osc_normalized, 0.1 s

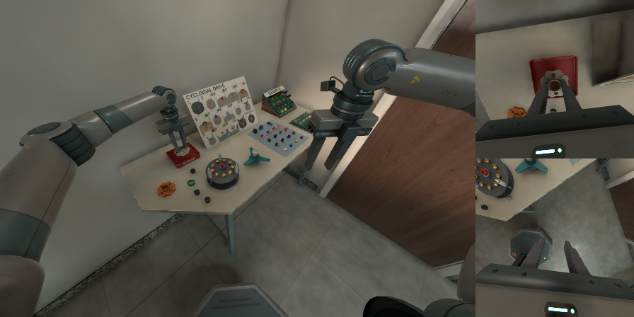R 439 -263 1008, 0 0 -100, 0 -100 0, 50. L 758 236 829, 0 0 -100, 64 -77 0, 33. Base. Camera 138 -6 1347, 71 -5 -70, -7 -100 0

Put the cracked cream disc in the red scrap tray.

[0.000, 0.000, 0.000, 0.000, 0.000, 0.000, 0.22, 0.009, 0.000, -0.046, 0.000, 0.000, 0.000, 0.99, 0.000, 0.000, 0.000]
